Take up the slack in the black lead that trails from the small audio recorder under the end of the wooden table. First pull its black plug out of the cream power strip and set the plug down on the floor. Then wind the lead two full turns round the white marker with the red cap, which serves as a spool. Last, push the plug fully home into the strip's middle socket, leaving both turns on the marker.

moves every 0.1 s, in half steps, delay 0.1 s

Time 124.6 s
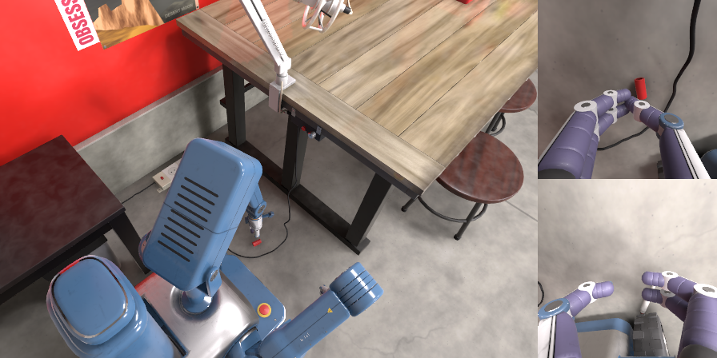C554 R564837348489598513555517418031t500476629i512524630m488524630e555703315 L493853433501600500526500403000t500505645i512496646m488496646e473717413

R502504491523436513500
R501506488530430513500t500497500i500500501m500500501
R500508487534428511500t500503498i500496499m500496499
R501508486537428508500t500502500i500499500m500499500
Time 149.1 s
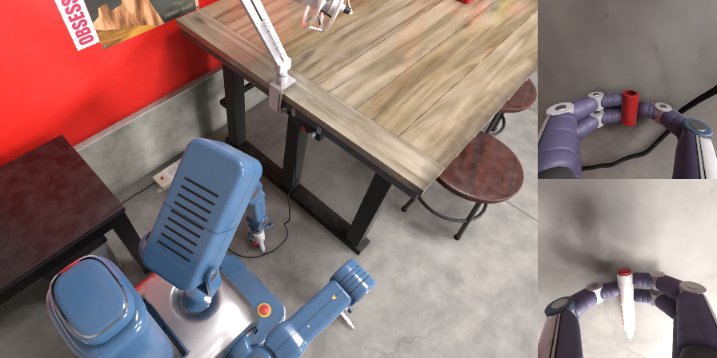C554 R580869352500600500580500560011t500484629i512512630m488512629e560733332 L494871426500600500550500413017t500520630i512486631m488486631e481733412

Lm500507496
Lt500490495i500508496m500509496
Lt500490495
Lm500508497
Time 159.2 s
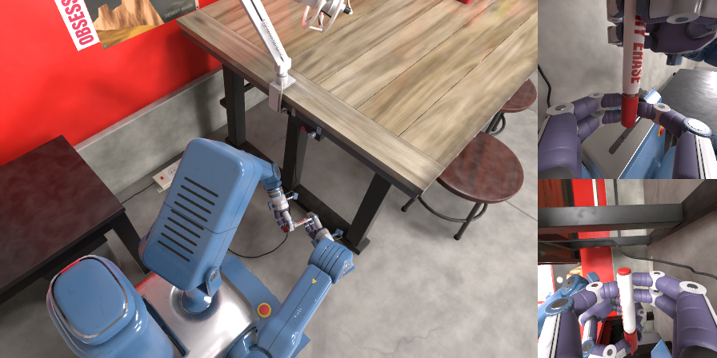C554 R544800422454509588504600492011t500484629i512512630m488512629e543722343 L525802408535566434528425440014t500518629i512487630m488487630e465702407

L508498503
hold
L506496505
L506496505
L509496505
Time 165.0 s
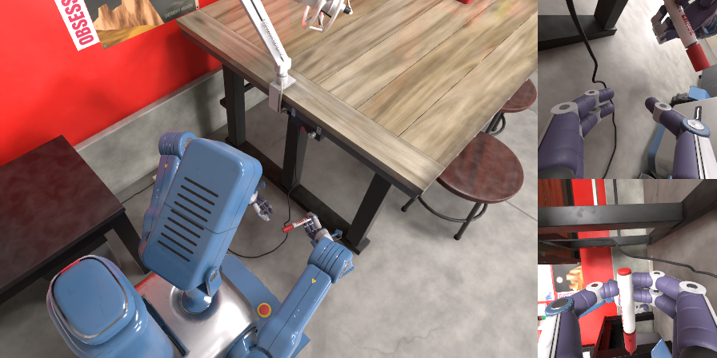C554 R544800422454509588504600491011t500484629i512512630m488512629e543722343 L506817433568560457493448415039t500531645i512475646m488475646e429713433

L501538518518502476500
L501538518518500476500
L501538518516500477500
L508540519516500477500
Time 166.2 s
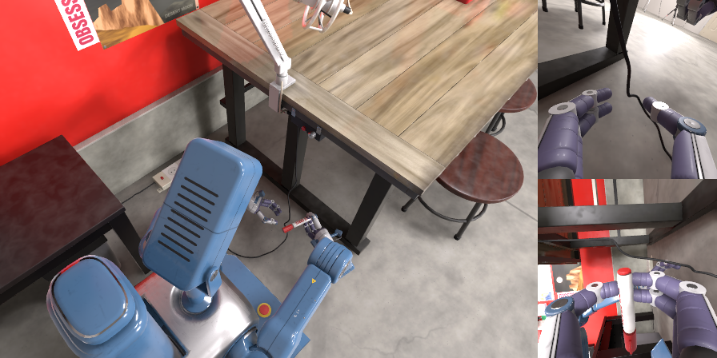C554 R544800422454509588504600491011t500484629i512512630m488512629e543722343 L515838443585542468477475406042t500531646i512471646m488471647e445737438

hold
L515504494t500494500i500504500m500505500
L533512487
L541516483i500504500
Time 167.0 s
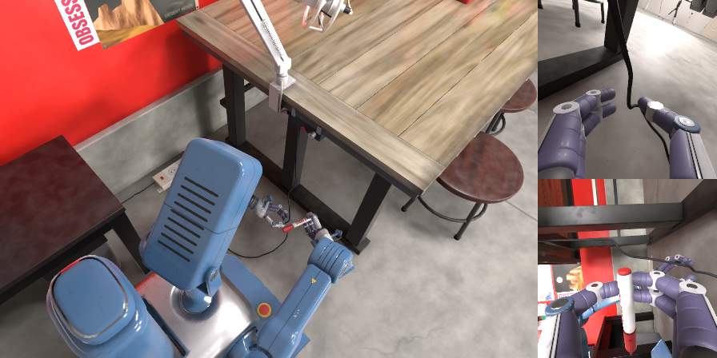C554 R544800422454509588504600491011t500484629i512512630m488512629e543722343 L525842440585542468477475406028t500522645i512476646m488478646e456741435

Lt500496500i500504500m500505500
L501498498t500495500i500504500m500505500
Li500504500m500505500
Lt500496500i500504500m500505500
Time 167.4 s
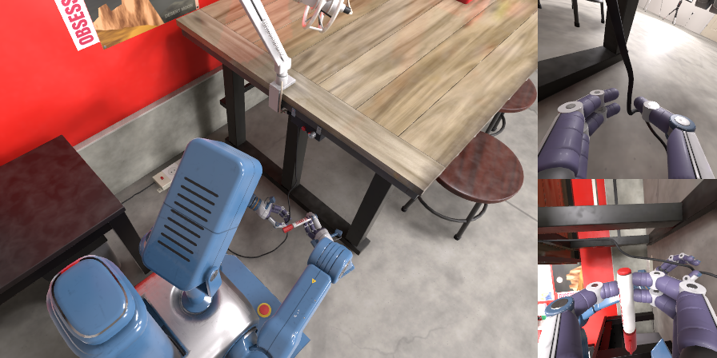C554 R544800422454509588504600492011t500484629i512512630m488512629e543722343 L527843439585542468477475406018t500517645i512481646m488483647e458742434

Lt500495500i500504500m500505500
Li500499500m500505500
Lt500496500m500505500
Lt500496500m500505500
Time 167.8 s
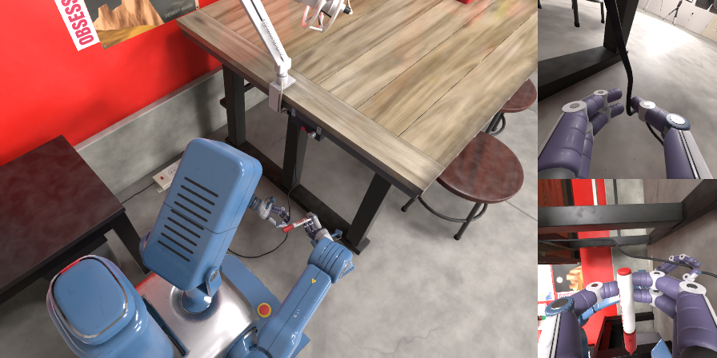C554 R544800422454509588504600492011t500484629i512512630m488512629e543722343 L527843439585542468477475406008t500512645i512485646m488489647e458742434

Lt500496500m500505500
Lt500496500m500505500
Lt500495500m500505500
Lt500495500m500506500
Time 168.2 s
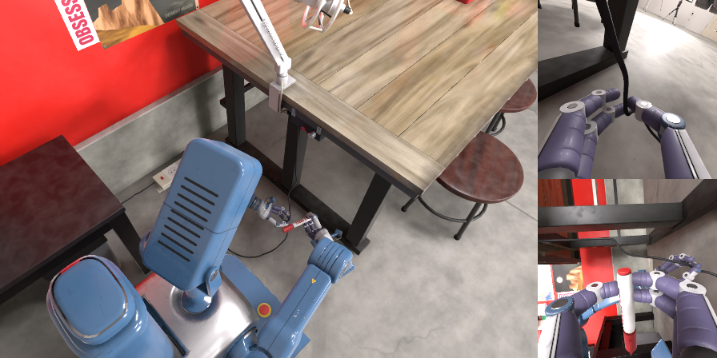C554 R544800422454509588504600492011t500484629i512512630m488512629e543722343 L527843439585542468477475406002t500507646i512482646m488494647e458742434

Lt500495500
Lt500488494i500509498m500511495
Lt500473483i500521492m500523487
Lt500463470i500531484m500533477
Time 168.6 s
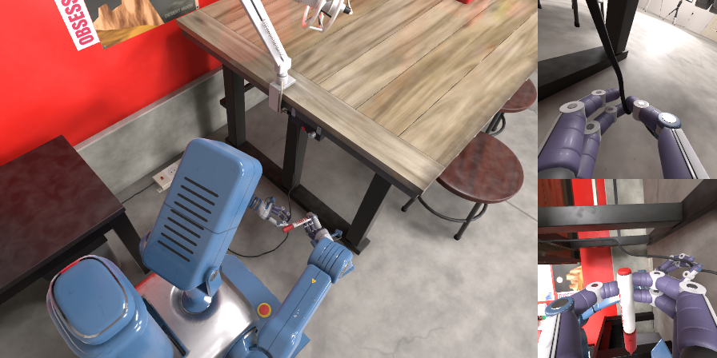C554 R544800422454509588504600492011t500484629i512512630m488512629e543722343 L527843439585542468477475406000t500505646i512483646m488495648e458742434

Li500530485m500532479
hold
Lt500470476i500526487
Lt500473478m500528482
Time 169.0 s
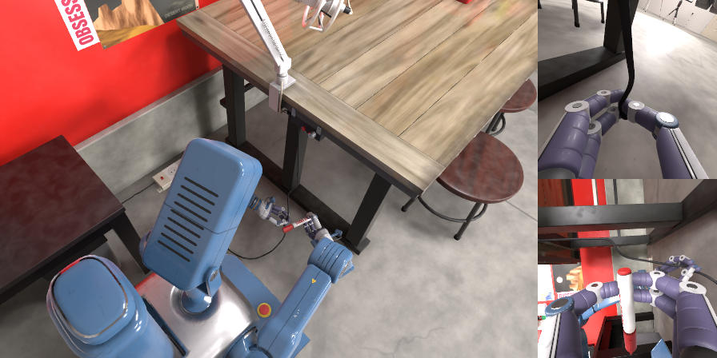C554 R544800422454509588504600492011t500484629i512512630m488512629e543722343 L527843439585542469477475406000t500496641i512490644m488500645e458742434

hold
hold
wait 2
R499492502502500501500 L500494490494498498500
R498484506506500502500 L502490478487496497500
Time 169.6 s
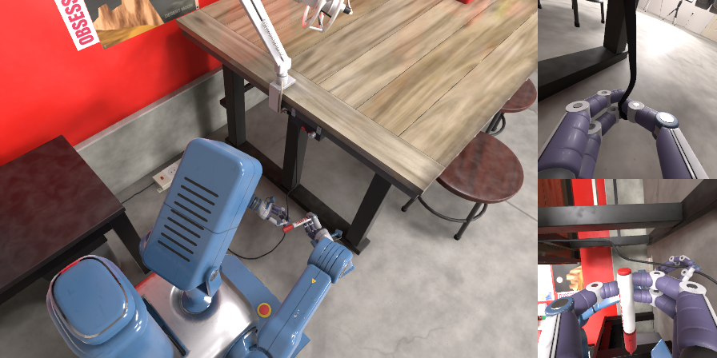C554 R544800422454509588504600492011t500484629i512512630m488512629e543722343 L527843439585542469477475406000t500496641i512491644m488501645e458742434

R497476508510498503500 L504488468481494498500
R497472510512498504500 L505484461477494497500
R499468512514500505500 L506480454472494496500
R497464513514500505500 L506478449470492497500
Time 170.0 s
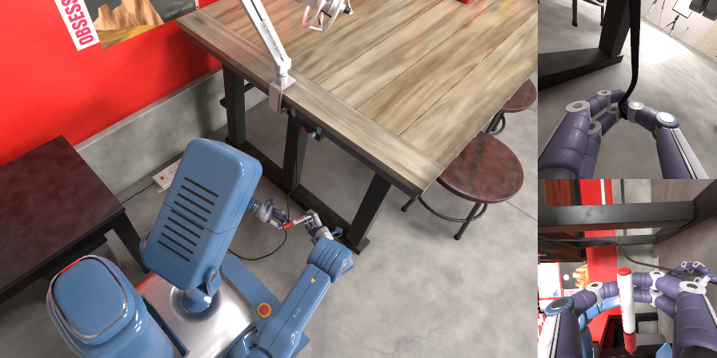C554 R543796424453503588502600497011t500484629i512512630m488512629e543722344 L528840433587536467480464409000t500496641i512491644m488501644e460741433

R497464513515498507500 L508478448470490497500
R499462514515498507500 L508478448470490497500
R499464514515500507500 L508478448468492496500
R497462513516500505500 L508478448468492496500
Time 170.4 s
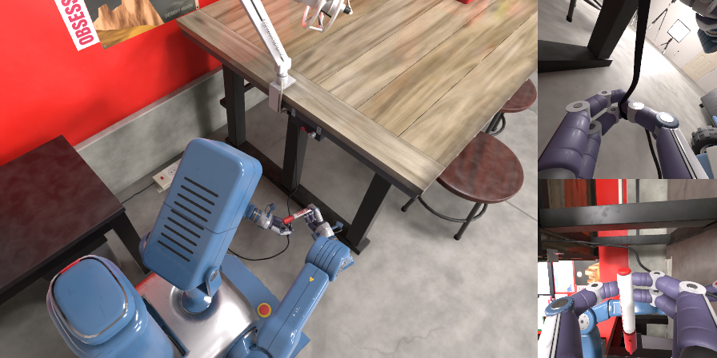C554 R543789427453492588497600508011t500484629i512512630m488512629e541722345 L530836422590527466485445418000t500496641i512491644m488501644e464740430

R497464513516498505500 L508480448468492496500
R497462513515498507500 L507478445468492496500
R497464513515500507500 L506480446470492497500
R497466513514500505500 L506482454472492496500
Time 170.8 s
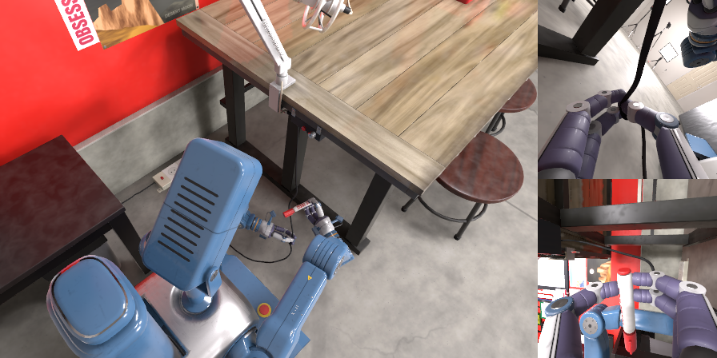C554 R543781430452480586493598519011t500484629i512512630m488512629e540723346 L532831411593516467488427432000t500496641i512491644m488501644e470741425

R499472512512500504500 L506484459474492498500
R498474509510500503500 L504486465477494497500
R496482505508500503500 L502490474484496498500
R498486503506500502500 L502492481490498497500m500527483
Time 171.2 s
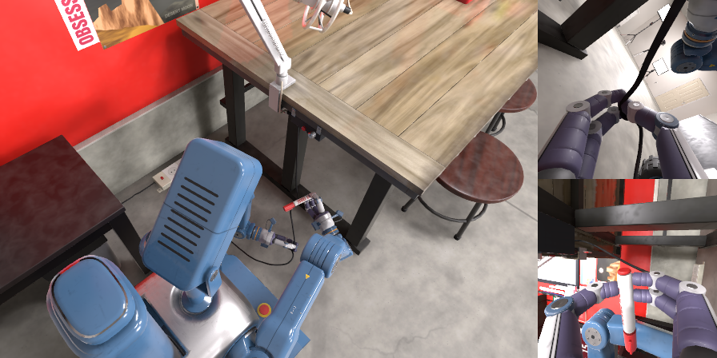C554 R543775433453471583489596527011t500484629i512512630m488512629e538724348 L533828402595508470490416447000t500496641i512491644m488501644e477742419

R499492502 L501494488
hold
hold
hold
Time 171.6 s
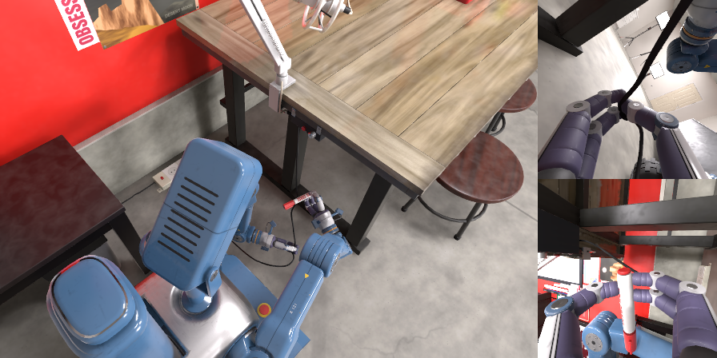C554 R543773433453469583489595530011t500484629i512512630m488512629e538725348 L534827400595505470489414450000t500496640i512491644m488501644e479742417

hold
hold
hold
L501506493
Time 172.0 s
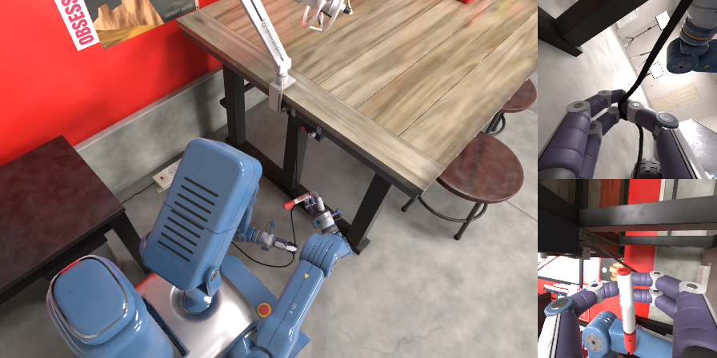C554 R543773433453469583489595530011t500484629i512512630m488512629e538725348 L534827400595505470489414450000t500496640i512491644m488501644e479742417

L500514487
L498518486
L499514489
L501508493
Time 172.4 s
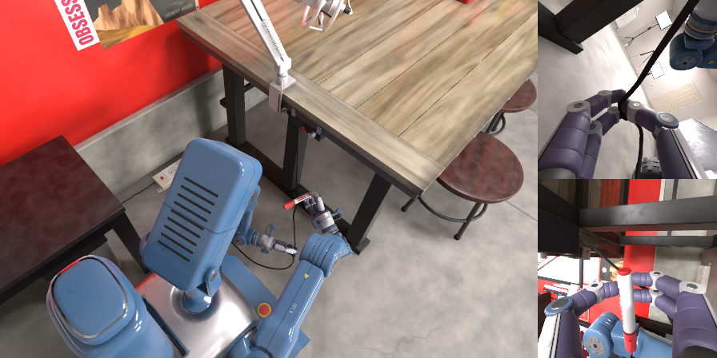C554 R543773433453469583489595530011t500484629i512512630m488512629e538725348 L534830398595505470489414450000t500496640i512491644m488501644e480746416

L499504494499500502500
hold
hold
hold
R498502506503502500500 L515494491497500500500
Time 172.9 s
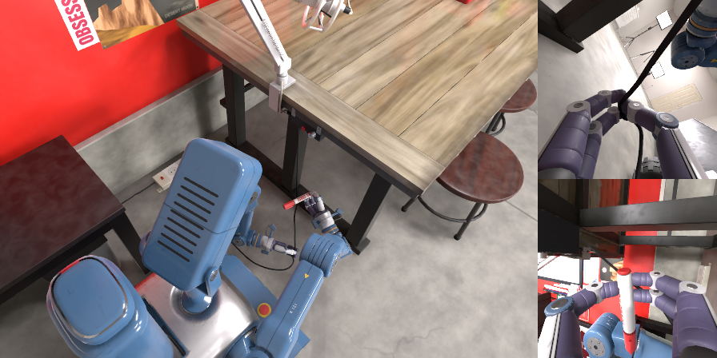C554 R543773433453469583489595530011t500484629i512512630m488512629e538725348 L534830398595505470489414450000t500496640i512491644m488501644e481746416

R495508514508506499500 L531486486496498499500
R492514524514510495500 L538474481494498498500
R490518533516514492500 L536464477491500498500
R492520539517516491500 L523456477489500501500
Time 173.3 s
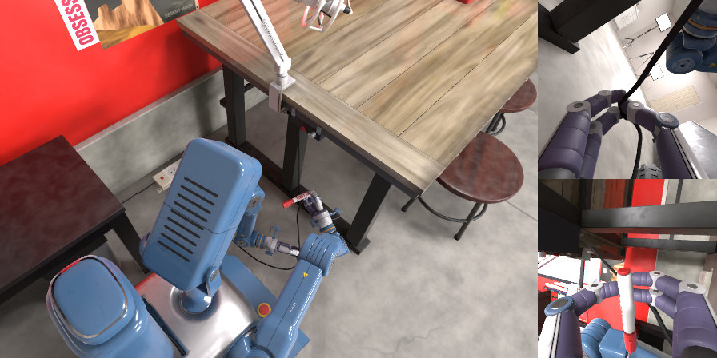C554 R542775436456465583491593535011t500484629i512512630m488512629e537729350 L539828395596504471489413452000t500496640i512491644m488502644e485744411

R493522542516518489500 L510450480489500501500
R499518537514518488500 L495450486489502504500
R504514531510518487500 L486456492489504504500
R506508522506514489500 L484466498491504505500
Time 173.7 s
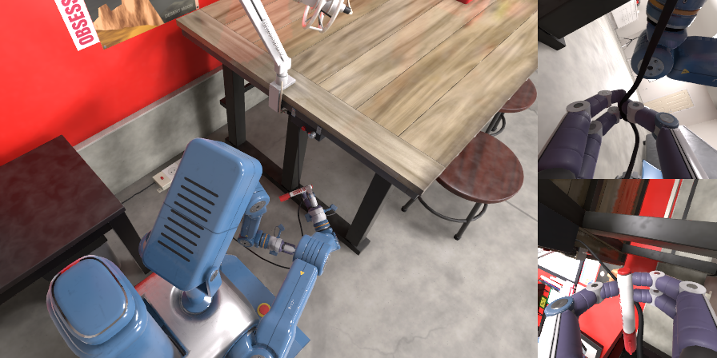C554 R541779445463458583503588547011t500484629i512512630m488512629e535739354 L541818392595504470491409460000t500496640i512491644m488502644e488735403

R505506516503510492500 L486476502494504505500
R503502510502506494500 L490484503
hold
hold
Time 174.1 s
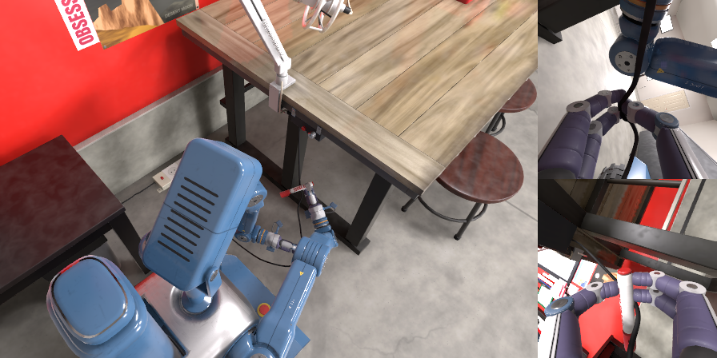C554 R543781449467457584513586549011t500484629i512512630m488512629e534743355 L538813392594505467493407464000t500496640i512491644m488502644e485728404

hold
hold
hold
hold
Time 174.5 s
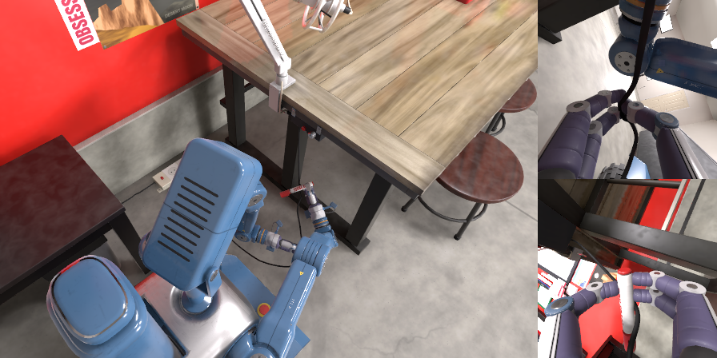C554 R543781449467457584513586549011t500484629i512512630m488512629e534743355 L538813392594505467493407464000t500496640i512491644m488502644e485728404

hold
hold
hold
R501500506502504497500 L495490504496500502500
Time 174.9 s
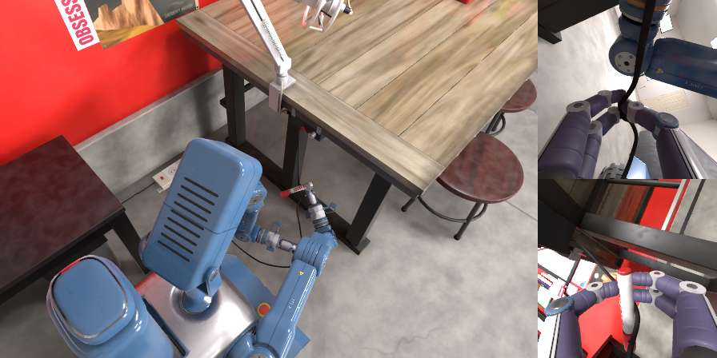C554 R543781449467457584513586549011t500484629i512512630m488512629e534743355 L538813392594505467493407464000t500496640i512491644m488502644e485728404

R503502515503508492500 L488478509494502505500
R506506525501512488500 L482466517491506511500
R511506531499516484500 L482456524490508513500
R513504535499516482500 L486446532488510516500
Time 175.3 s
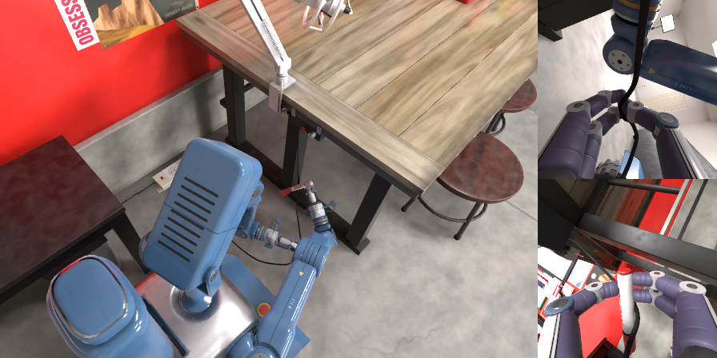C554 R544782454470458586521585549011t500484629i512512630m488512629e534746356 L536808395593508464497405469000t500496640i512491644m488502644e478720409

R512504537498514480500 L489442534488514516500
R509502535495512481500 L492440537489514517500
R508500529495510484500 L496444535492512517500
R507496521495508486500 L498452526495510514500
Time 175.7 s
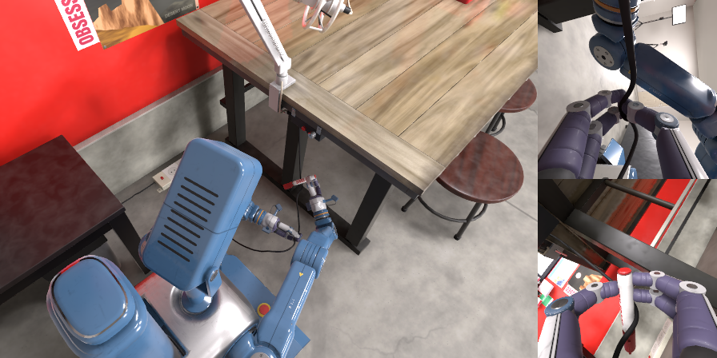C554 R547784461472463589536582545011t500484629i512512630m488512629e534749356 L534798401589514456504403477000t500496640i512491644m488502644e467710413

R505498514495506491500 L498464519495506509500
L500480510
L500492503
Ri500483489m500484491
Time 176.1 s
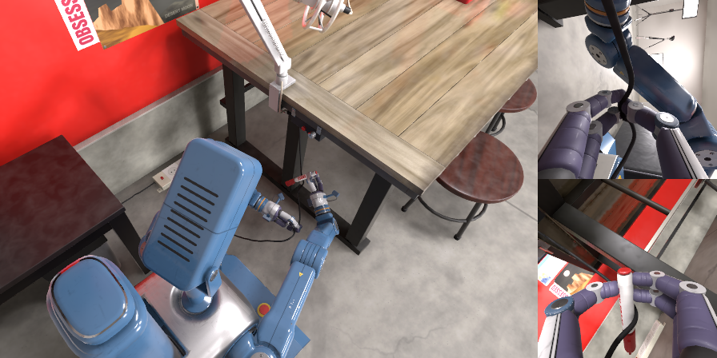C554 R548784465473468591543580541011t500484629i512512630m488512629e534749356 L533790405585519451510403480000t500496640i512491644m488502644e459703414

R497498498 L498498499
hold
L498496499500502500500
R499496504496502495500 L498480509499504504500
